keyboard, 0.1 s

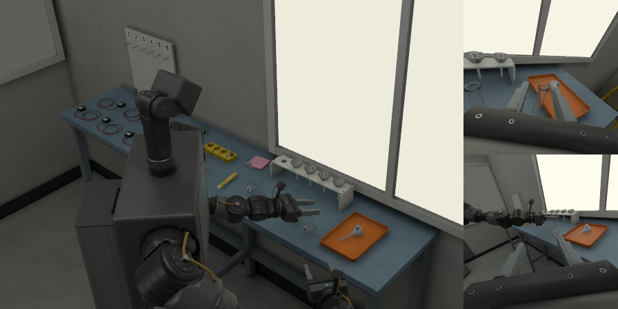R 174 1282 1337, -15 5 99, 99 0 15, 60. L 200 1327 1685, 95 22 23, 24 0 -97, 45. Camera 1444, -4 54 84, 100 7 0

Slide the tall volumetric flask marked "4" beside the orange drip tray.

L> a11 r2 s3
